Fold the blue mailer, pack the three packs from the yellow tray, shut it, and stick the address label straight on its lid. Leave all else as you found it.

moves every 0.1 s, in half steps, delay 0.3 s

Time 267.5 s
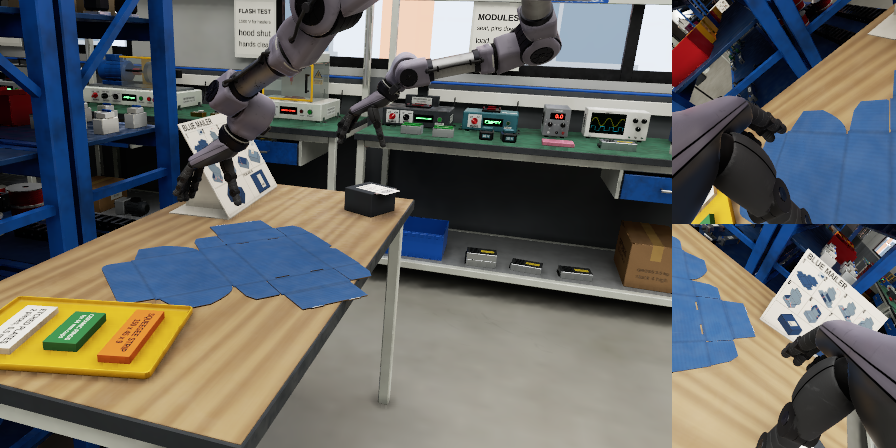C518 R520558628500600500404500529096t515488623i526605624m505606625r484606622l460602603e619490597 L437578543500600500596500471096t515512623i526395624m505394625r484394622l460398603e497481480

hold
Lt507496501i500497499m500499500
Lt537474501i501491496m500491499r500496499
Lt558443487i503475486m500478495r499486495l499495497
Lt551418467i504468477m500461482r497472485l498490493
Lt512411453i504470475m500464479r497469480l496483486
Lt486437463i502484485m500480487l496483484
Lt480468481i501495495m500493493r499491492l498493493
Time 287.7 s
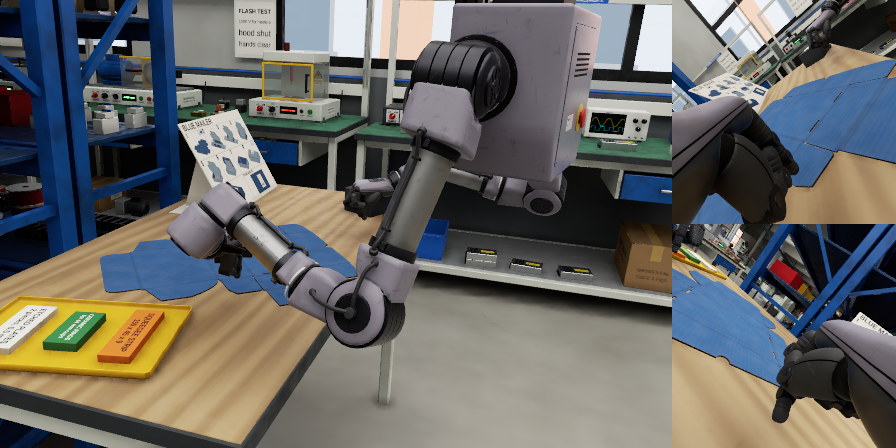C518 R515607608454589492413453486000t529578561i518519600m505544574r489540567l473538559e631577582 L454607508504593537491537408000t521456580i520453625m505456575r489460566l473462560e515586427

Rt488423529
Rt489453499
Rt493479496i501506499
Rt495491498i500501501
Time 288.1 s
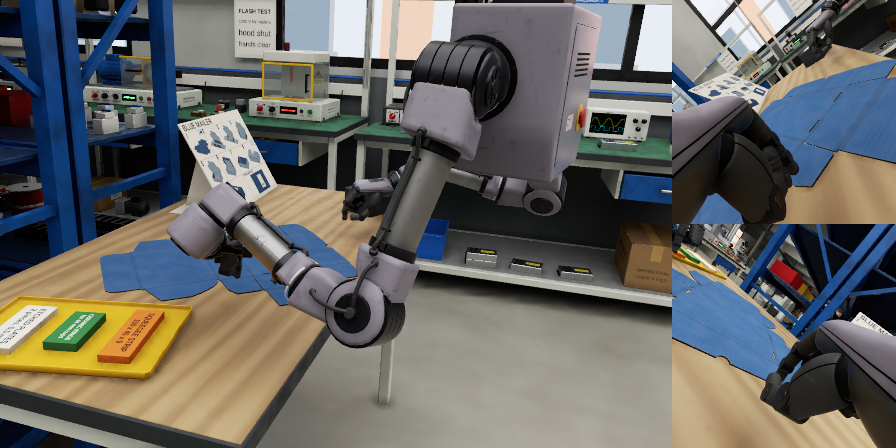C518 R515607608454589492413453486017t528533622i524585626m505544574r489540567l473538559e631577582 L454607508504593537491537408000t521456580i520453625m505456575r489460566l473462560e515586427

Ri500499502
Rt499500500i500498501
Rt499501500i500497501
R494498501 L502500508500502500500
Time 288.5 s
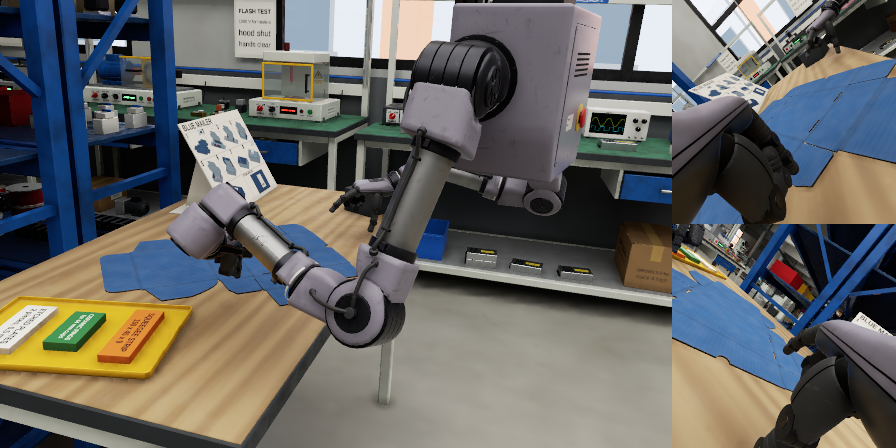C518 R515607608454588492413453486076t518486622i526609622m505544574r489540567l473538559e631577582 L454607508504593537491537408000t521456580i520453625m505456575r489460566l473462560e515586427

R470494514t499502501i500499501 L513502548504512498500
R440488529499502502500 L522506594508524498500
R412484547499506502500 L526504619511530497500
R398486555499510502500 L526504619511532497500
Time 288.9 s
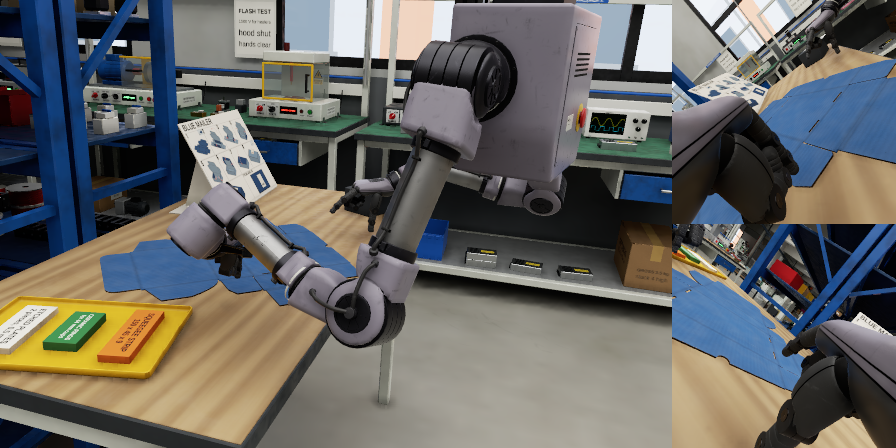C518 R515607608454589492413453486074t516486622i526606623m505544574r489540567l473538559e631578582 L455607509504593537490537408000t521456580i520453625m505456575r489460566l473462560e515586428

R392492554499512502500i500499500 L526506610509530496500
R391498555499512502500 L528506604509528496500
R396502558501514503500i500499500 L523504589508524498500
R398502559501518503500 L518502570506518499500
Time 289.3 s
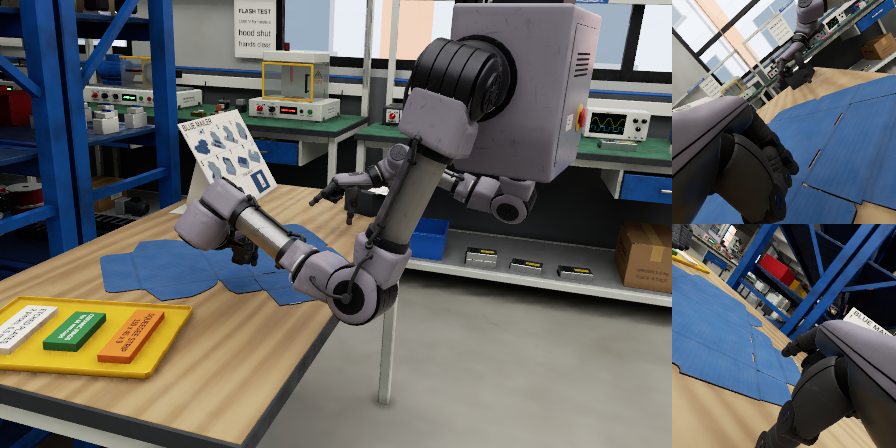C518 R498604617453588493413452490072t516488623i526606624m505544574r489540567l473538559e609584581 L460608531514590542473544415000t521456580i520453625m505456575r489460566l473462560e515588454

R395502557501518503500 L510502537503510499500
R393498556503518502500 L503500511
R391492555504516500500
R399486551504516500500
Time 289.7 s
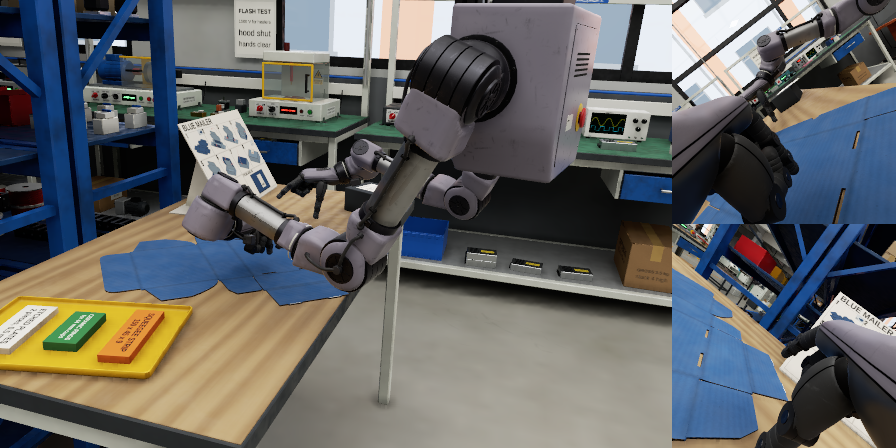C518 R475604630451587497413451499072t516488623i526605624m505544574r489540567l473538559e581582582 L466609551524587544459550424000t521456580i520453625m505456575r489460566l473462560e512583474

R438488532
hold
R502504501503502499500
R503504499
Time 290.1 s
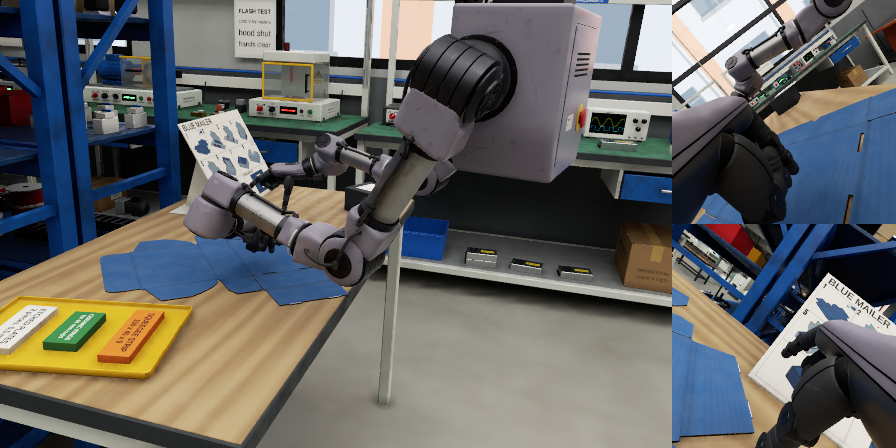C518 R452603642450587503414450508072t516488623i526605624m505544574r489540567l473538559e557568586 L466609552524587544458550424000t521456580i520453625m505456575r489460566l473462560e512582476

B500500501
B501498510
B504494526
B506490544
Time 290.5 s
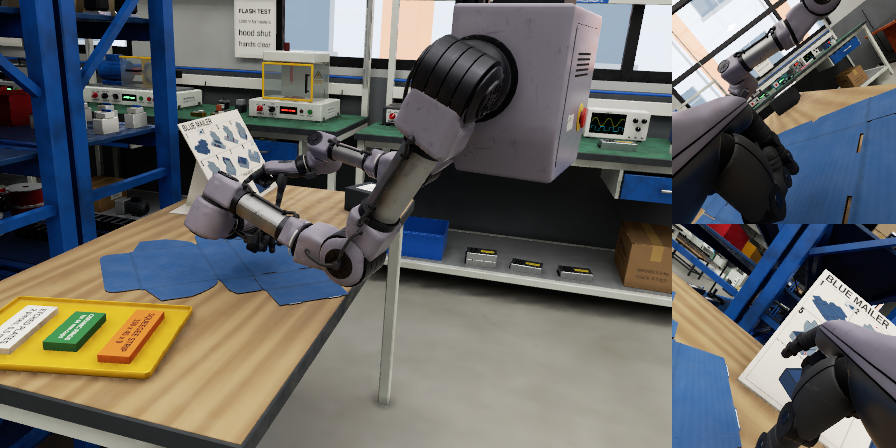C518 R450602643450587505414450509072t516488623i526605624m505544574r489540567l473538559e554565586 L467610552524587544458550424000t521456580i520453625m505456575r489460566l473462560e512582475

B508487556
B509485563
B509485562
B508487556
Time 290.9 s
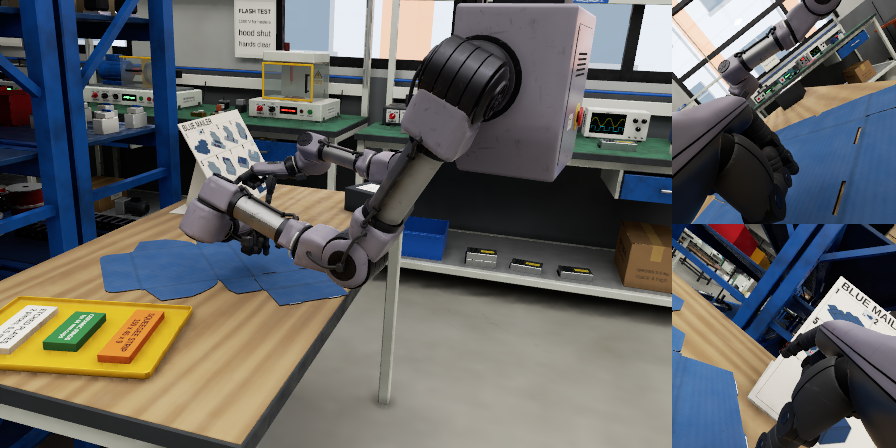C518 R439603636450587502414450503072t516488623i526605624m505544574r489540567l473538559e547566587 L463610546521587545464550422000t521456580i520453625m505456575r489460566l473462560e513582473

B506491542
B504494527
hold
hold
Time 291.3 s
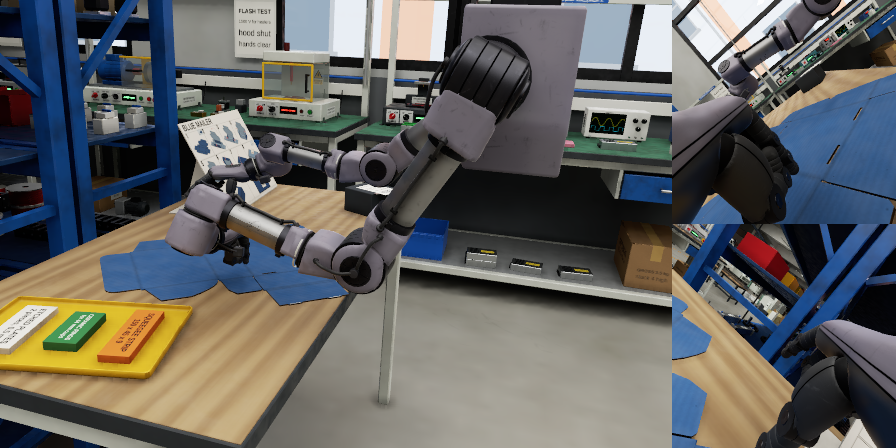C518 R415602616450587493414450487072t516488623i526605624m505544574r489540567l473538559e530565586 L454609532513586549478550416000t521456580i520453625m505456575r489460566l473462560e517582469

hold
hold
hold
hold
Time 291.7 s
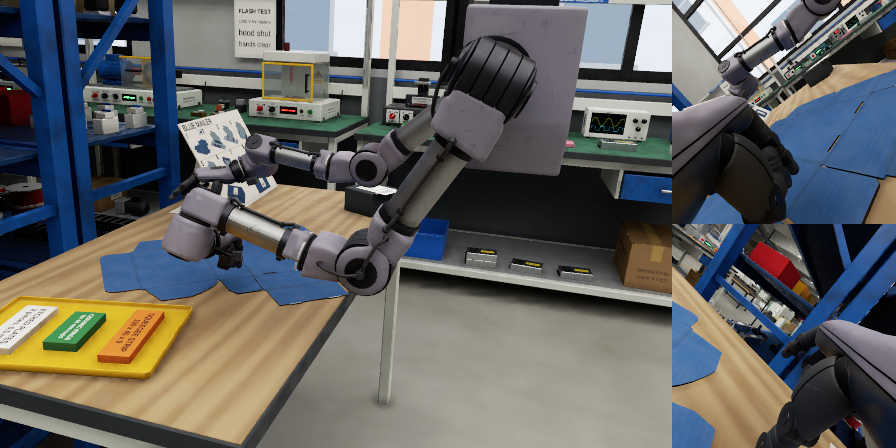C518 R409602610451587490415450483072t516488623i526605624m505544574r489540567l473538559e525566585 L452609527510586549482550415000t521456580i520453625m505456575r489460566l473462560e518582467

hold
R499520497 L496520502
R496538495 L492538505
R498536496 L495534504
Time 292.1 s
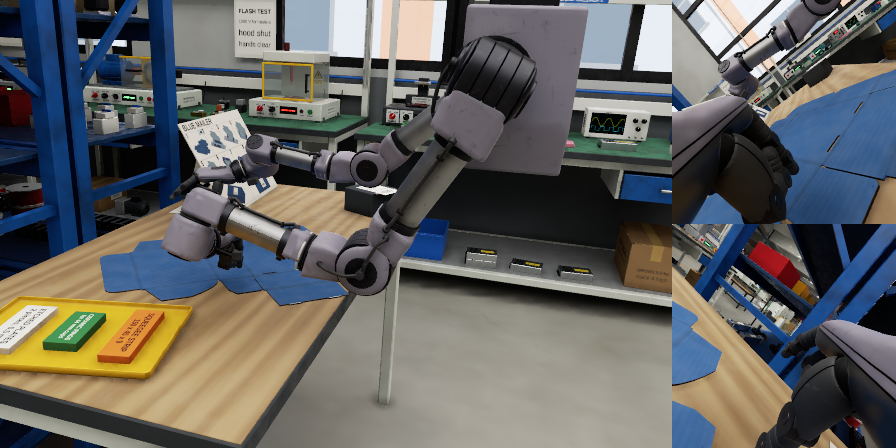C518 R409602610451587490415450483072t516488623i526605624m505544574r489540567l473538559e525566585 L452609527510587549482550415000t521456580i520453625m505456575r489460566l473462560e518582467

R498520499 L499518502
R499510502 L500510500
R500510500 L500510500
R500506500
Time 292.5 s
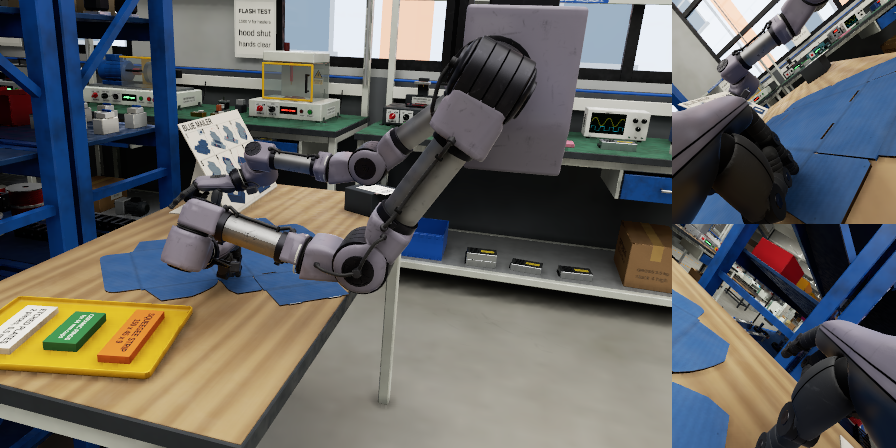C518 R409609609451586490415450483072t516488623i526605624m505544574r489540567l473538559e524564585 L451615528511586549482550415000t521456580i520453625m505456575r489460566l473462560e516582468

hold
Rt499501500 L501502498
hold
hold
R508502502t499500500 L500504500
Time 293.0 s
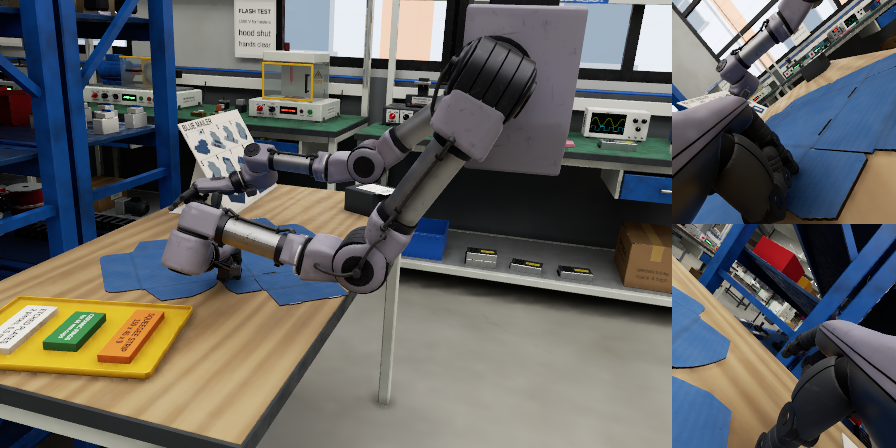C518 R408610609451587490415450483072t516487623i526605624m505544574r489540567l473538559e524564586 L451617528510586549482550415000t521456580i520453625m505456575r489460566l473462560e516581468

R515502507 Li500501500
R521502508t499499500
R525504508 L502504501i500502499
R533504508t499498499
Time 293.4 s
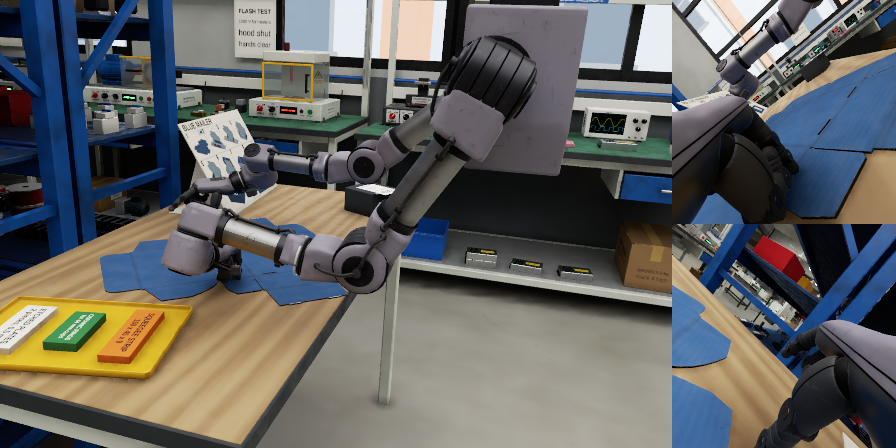C518 R409610609451587490415450483070t515489623i526605624m505544574r489540567l473538559e524564586 L451617528510586549482550415000t521456580i520452625m505456575r489460566l473462560e516582467

R539504510t499496498 Li500503499
R547504512 Li500501500
R551504512t500494498
R562504510t500494498 Li500503499
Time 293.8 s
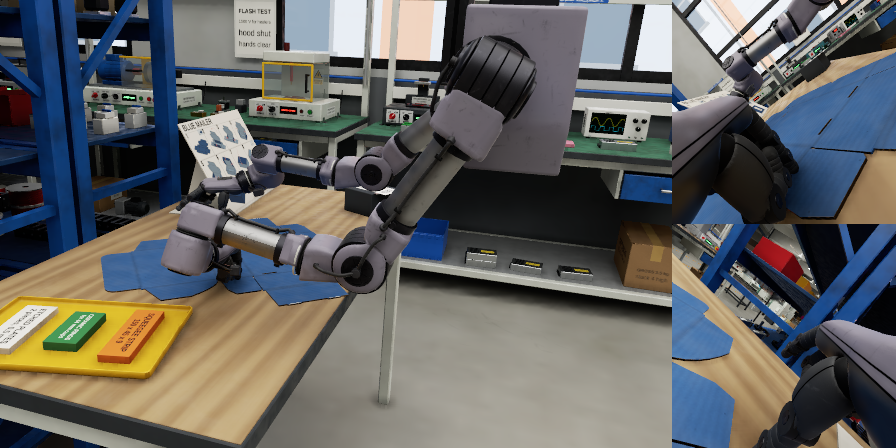C518 R414610611451587490415450483068t515491624i526605624m505544574r489540567l473538559e530569586 L451617528510586549482550415000t521456580i521452625m505456575r489460566l473462560e516582467

R571504511t500494498 L503504499
R575504508t500494498 Li500504499
R576504507
R574504501t501495499
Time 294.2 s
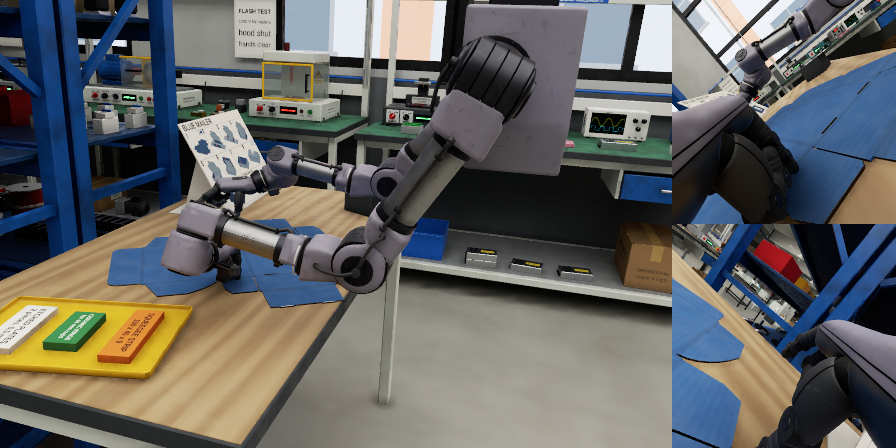C518 R424610614451587491415450483069t514490623i526605624m505544574r489540567l473538559e541576589 L451617528510586549482550415000t521456580i521451625m505456575r489460566l473462560e516582467

R574504498t501497499 Li500503499
R576506495t501498500 Li500503499
R572506493t501500500
R565504490
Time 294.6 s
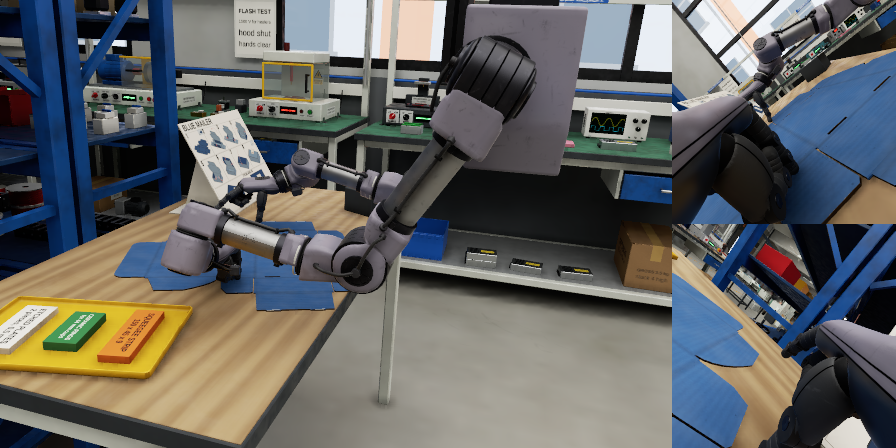C518 R439610615451587491415450483072t514487622i526605624m505544574r489540567l473538559e557582592 L451617528511586549482550415000t521456580i520453625m505456575r489460566l473462560e516581467

R553504490t501499499 Li500503499
R546504490t501498499
R541504490
R528502493
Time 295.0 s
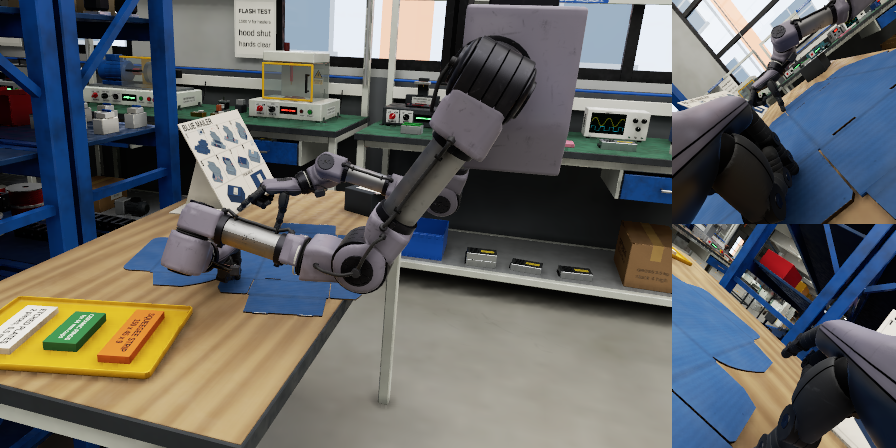C518 R454610614451587491415450483069t515490623i526605624m505544574r489540567l473538559e573584595 L451617528511586549482550415000t521456580i520453624m505456575r489460566l473462560e516581467

R509500496 L503502499
R498490499t501498500 L501490498
R494476501 L501474498
R494452501t500499500 L500452500i500499500
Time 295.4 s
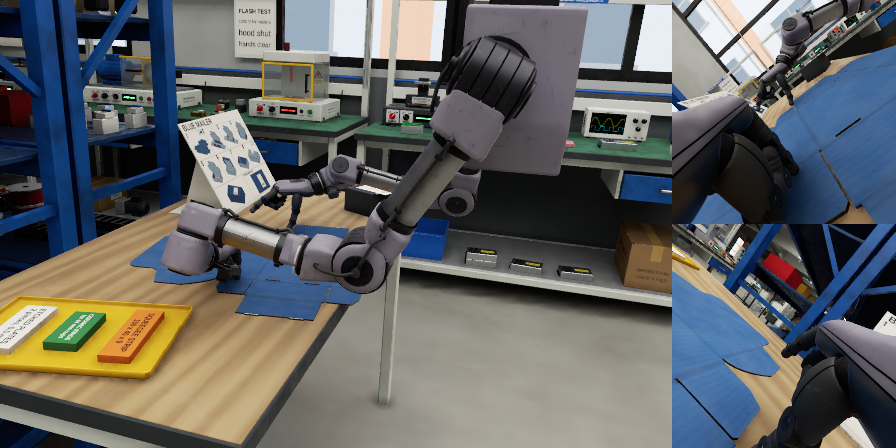C518 R462610612451587491415450483068t516492623i526605624m505544574r489540567l473538559e582584597 L451617528510586549482550415000t521456580i520454624m505456575r489460566l473462560e516581467

R497438501t499499500 L501442503
R500458500 L501460503
R500486500t499499500
hold
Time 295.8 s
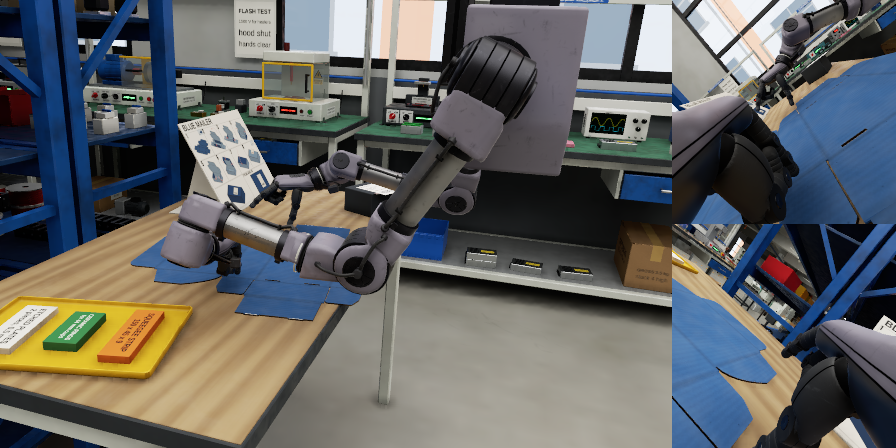C518 R461605612451587490415450483070t516489623i526605624m505544574r489540567l473538559e582583598 L451611528510587549482550415000t521456580i520455624m505456575r489460566l473462560e517582468

R500500500
hold
Lt500499504i501493502
Lt499503521i502477506
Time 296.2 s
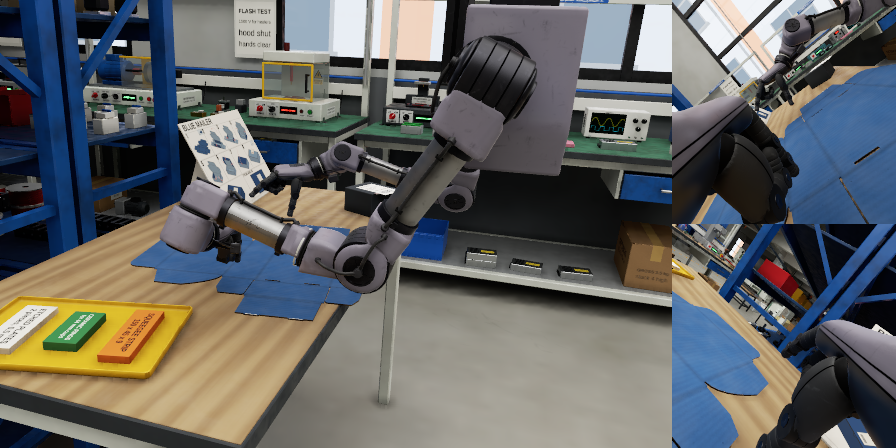C518 R461599612451587490415450483072t515488623i526605624m505544574r489540567l473538559e582582600 L451606528510587549482550415000t521456580i520455624m505456575r489460566l473462560e517582468

Lt497522540i504459505
Lt495545540i504451501
Lt496549523
Lt497536505i502474495
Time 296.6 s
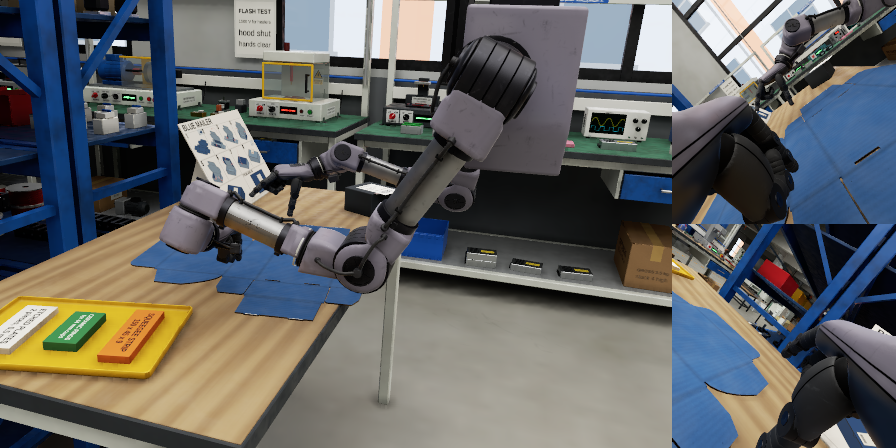C518 R461599612451587490415450483072t515488623i526605624m505544574r489540567l473538559e582582600 L451606528510587549482550415000t520457592i521444627m505456575r489460566l473462560e517582468

Lt499518498
hold
Lt500503499
R499500497 L498500499t500498500i500501500
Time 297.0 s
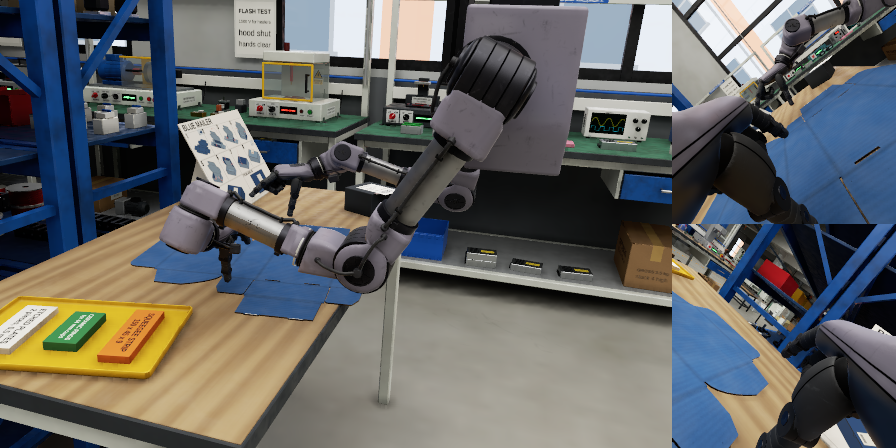C518 R461599612451587490415450483072t515488623i526605624m505544574r489540567l473538559e582582600 L451606528510587549482550415065t515508624i525399626m505456575r489460566l473462560e517582468

R479508469505490489500 L478498501493492500500t500495501i500504501
R452518426513474475500 L450498502484482500500t500491501i499507501
R429522398516464466500 L417502501475474499500t500490501i499507500
R425524389517460464500 L396510497468466499500t500489499i500506499
